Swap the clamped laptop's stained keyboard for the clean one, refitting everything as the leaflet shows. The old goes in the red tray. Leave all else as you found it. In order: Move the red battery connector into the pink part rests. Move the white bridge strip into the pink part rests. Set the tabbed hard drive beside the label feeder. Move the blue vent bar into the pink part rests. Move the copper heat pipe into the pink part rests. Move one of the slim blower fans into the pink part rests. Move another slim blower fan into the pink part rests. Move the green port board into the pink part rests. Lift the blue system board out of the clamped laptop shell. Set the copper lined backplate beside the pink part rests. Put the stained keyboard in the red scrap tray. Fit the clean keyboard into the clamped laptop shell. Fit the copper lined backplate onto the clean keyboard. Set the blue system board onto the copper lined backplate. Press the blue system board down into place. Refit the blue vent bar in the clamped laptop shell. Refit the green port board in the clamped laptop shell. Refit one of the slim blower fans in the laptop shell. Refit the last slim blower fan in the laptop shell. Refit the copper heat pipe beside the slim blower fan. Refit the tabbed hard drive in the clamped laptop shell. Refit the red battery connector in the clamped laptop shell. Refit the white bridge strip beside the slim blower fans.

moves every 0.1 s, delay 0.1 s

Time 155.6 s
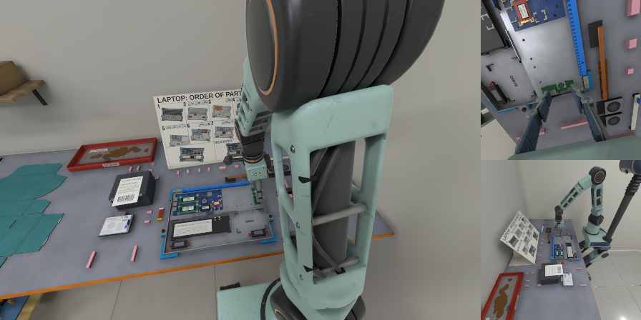C544 R519640350515599502487500599048e515509287

R500501500500500501509
hold
hold
hold
hold
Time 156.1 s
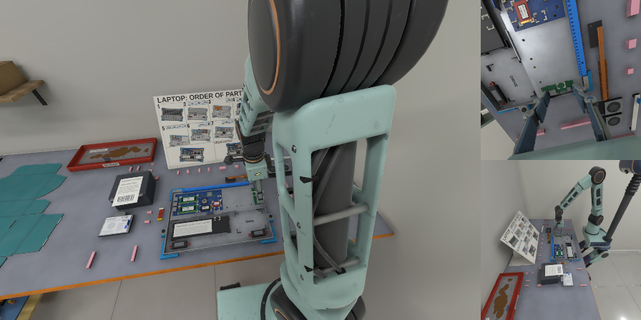C544 R519640350514599502487500599057e516509286

R500498500
R500494500
R501487501
R502482502
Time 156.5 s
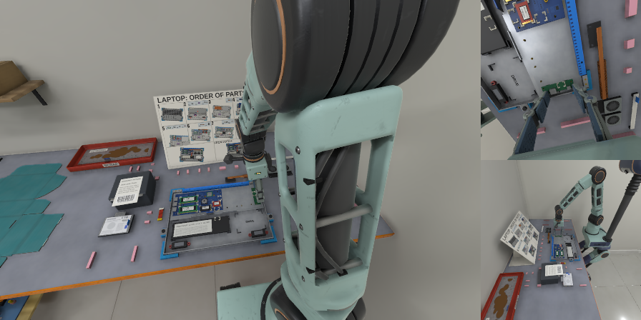C544 R519638350514599502487500599057e516509286

R508483509500500501500
R515488516499500502500
R523495526499500503500
R529499533500500503500e496509525
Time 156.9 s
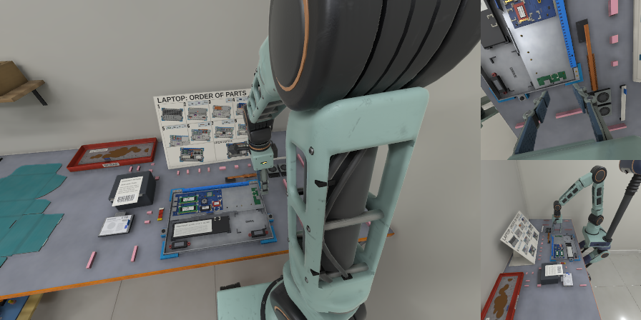C544 R524632355512599501487500599057e519508284

R533501537500500504500
R533500538500500504500
R534500539500500504500
R533501537500500504500
